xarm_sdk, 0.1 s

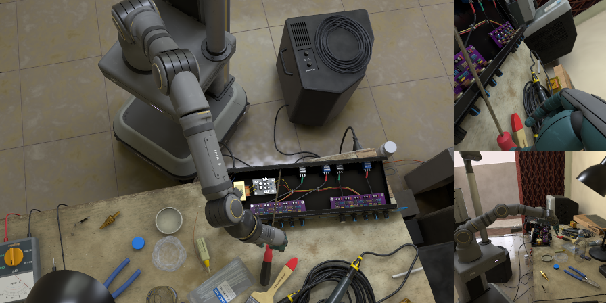R 331 588 759, 20 17 -97, -40 91 8, 19, tips 13 17 104, 13 61 105, 5 37 62. Camera 464 552 1806, -25 -17 -95, -56 83 0
arm.set_servo_cartesian([331.1, 588.0, 759.5, 175.2, 14.3, -157.7])
arm.set_gripper_position(201)
arm.move_thumb(12.7, 17.3, 104.5)
arm.move_index(12.9, 61.4, 105.4)
arm.move_middle(5.5, 36.5, 62.1)

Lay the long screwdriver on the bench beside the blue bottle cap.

arm.set_servo_cartesian([331.8, 587.7, 755.2, 175.3, 14.4, -157.7])
arm.set_gripper_position(206)
arm.move_thumb(12.2, 16.7, 104.9)
arm.move_index(12.5, 61.8, 105.7)
arm.move_middle(5.4, 36.5, 62.0)
